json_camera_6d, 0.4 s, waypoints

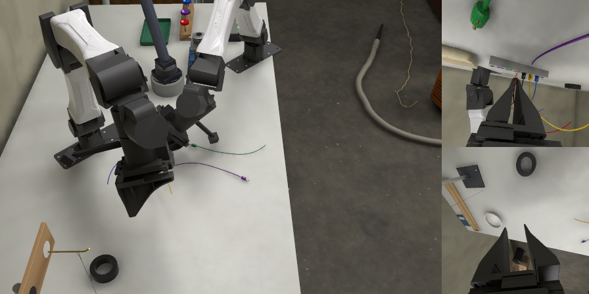R -165 110 877, 19 89 42, -7 -42 91, 34. L -152 14 1194, -77 57 28, 25 69 -68, 6. Camera 1701, -2 -70 -72
{"right": {"position": [-0.165, 0.110, 0.877], "rotation": [-0.979, 0.202, 0.014, -0.073, -0.419, 0.905], "gripper": 0.034}, "left": {"position": [-0.152, 0.014, 1.194], "rotation": [0.582, 0.456, 0.673, 0.252, 0.685, -0.683], "gripper": 0.006}}

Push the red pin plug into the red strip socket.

{"right": {"position": [-0.164, 0.110, 0.877], "rotation": [-0.979, 0.202, 0.014, -0.073, -0.419, 0.905], "gripper": 0.034}, "left": {"position": [-0.151, 0.017, 1.198], "rotation": [0.588, 0.445, 0.675, 0.256, 0.689, -0.678], "gripper": 0.000}}
